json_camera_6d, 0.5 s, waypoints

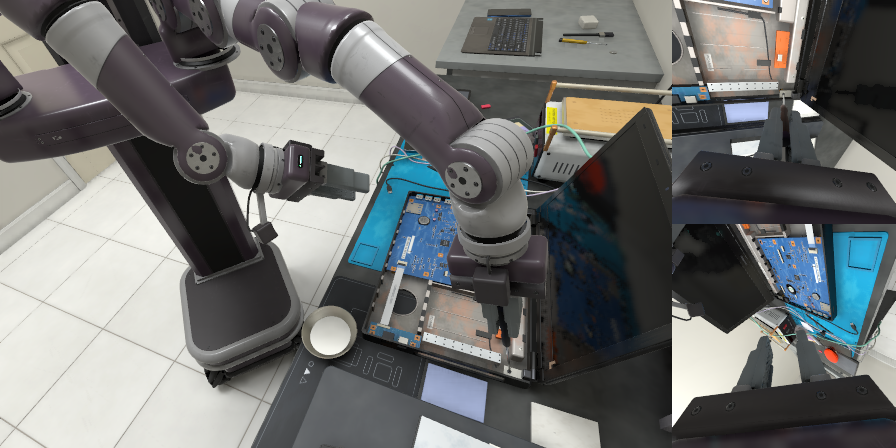R 28 -57 536, 89 13 43, -45 21 87, 32. L 211 122 434, 32 81 50, 82 2 -57, 11. Camera 1291, -10 -68 -73
{"right": {"position": [0.028, -0.057, 0.536], "rotation": [-0.018, 0.969, -0.248, -0.449, 0.213, 0.868], "gripper": 0.032}, "left": {"position": [0.211, 0.122, 0.434], "rotation": [0.466, -0.592, 0.657, 0.823, 0.019, -0.567], "gripper": 0.011}}

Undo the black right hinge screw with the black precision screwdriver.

{"right": {"position": [0.029, -0.057, 0.536], "rotation": [-0.018, 0.969, -0.248, -0.449, 0.213, 0.867], "gripper": 0.032}, "left": {"position": [0.208, 0.124, 0.439], "rotation": [-0.526, -0.294, 0.798, 0.790, -0.516, 0.331], "gripper": 0.000}}
